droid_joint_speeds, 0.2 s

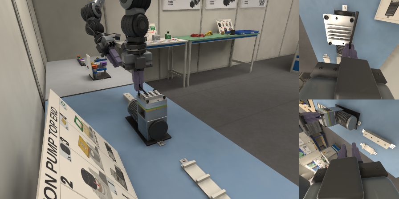R joints 54 86 -94 115 -36 24 115, 299 -293 227, 0 71 -70, 0 -70 -71, 20. L joints 94 -8 -128 88 -52 5 -112, 406 -51 194, 0 0 -100, 89 -46 0, 4. Torso joints 654. Base. Camera 854 408 434, -67 -61 -42, -66 75 -3

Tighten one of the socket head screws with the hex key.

[-0.05, 0.01, 0.06, 0.00, -0.01, 0.00, 0.00, 0.79, 0.07, -0.06, -0.09, 0.01, 0.09, 0.06, -1.90, 1.00, -0.002, 0.000, 0.000, 0.00]
